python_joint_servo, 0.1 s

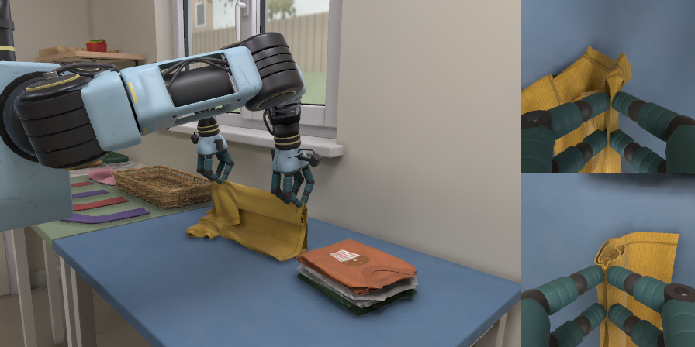R joints 107 22 -119 71 -76 67 48, 610 -137 127, 20 -1 -98, -98 5 -20, 0, tips 18 -10 129, 19 6 128, -19 7 128, -19 -9 129. L joints 104 26 -114 68 -79 69 36, 625 171 127, 20 -1 -98, 98 -5 20, 0, tips 19 10 129, 19 -6 127, -19 -7 128, -19 8 129. Torso joints 639. Base. Camera -115 -761 392, 69 70 -21, 72 -70 1
right.servo_j([1.869, 0.384, -2.069, 1.242, -1.325, 1.173, 0.833])
right.gripper.move(0.000)
right.move_thumb(0.018, -0.010, 0.129)
right.move_index(0.019, 0.006, 0.128)
right.move_middle(-0.019, 0.007, 0.128)
right.move_ring(-0.019, -0.009, 0.129)
left.servo_j([1.810, 0.459, -1.991, 1.188, -1.371, 1.203, 0.636])
left.gripper.move(0.000)
left.move_thumb(0.019, 0.010, 0.129)
left.move_index(0.019, -0.006, 0.127)
left.move_middle(-0.019, -0.007, 0.128)
left.move_ring(-0.019, 0.008, 0.129)
torso.move(0.639)
base.move(0.000, 0.000, 0.000)

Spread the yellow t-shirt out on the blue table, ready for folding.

right.servo_j([1.826, 0.359, -2.082, 1.192, -1.362, 1.114, 0.829])
right.move_thumb(0.019, 0.006, 0.121)
right.move_index(0.019, -0.017, 0.113)
right.move_middle(-0.019, -0.017, 0.113)
right.move_ring(-0.019, 0.016, 0.113)
left.servo_j([1.768, 0.433, -2.001, 1.142, -1.408, 1.135, 0.633])
left.move_thumb(0.019, -0.007, 0.121)
left.move_index(0.019, 0.017, 0.113)
left.move_middle(-0.019, 0.017, 0.113)
left.move_ring(-0.019, -0.017, 0.113)
